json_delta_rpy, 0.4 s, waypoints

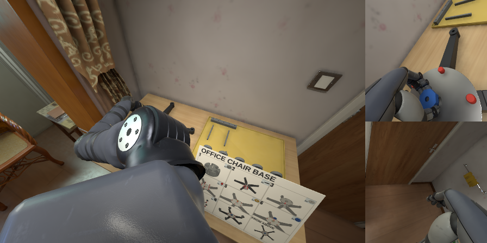R 462 -312 498, 0 0 -100, 100 0 0, 96, tips 15 -12 123, 21 106 124, 4 106 125, -13 107 122, -28 104 102. L 81 697 80, 0 0 -100, -96 -28 0, 31, tips 22 -23 124, 24 -70 125, 5 -69 125, -10 -43 56, -22 -41 51. Base. Head 72 48. Camera 75 75 736, 21 64 -74, 95 -32 0

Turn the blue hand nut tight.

{"right": {"position": {"x": 0.4, "y": 0.1, "z": -0.1}}, "left": {"position": {"x": 1.0, "y": -0.2, "z": -1.3}, "rotation": {"roll": 0.0, "pitch": 0.0, "yaw": -4.5}, "grip": 0.18, "thumb": {"thumb_x": -14.0, "thumb_y": -39.0, "thumb_z": -17.0}, "index": {"index_x": -3.7, "index_y": 21.0, "index_z": -6.8}, "middle": {"middle_x": 0.9, "middle_y": 18.8, "middle_z": -8.0}, "ring": {"ring_x": -0.1, "ring_y": -0.3, "ring_z": -0.2}, "little": {"little_x": 1.2, "little_y": 1.8, "little_z": 1.6}}, "base": {"forward": -0.1, "left": 0.0, "turn_left": 0.0}}
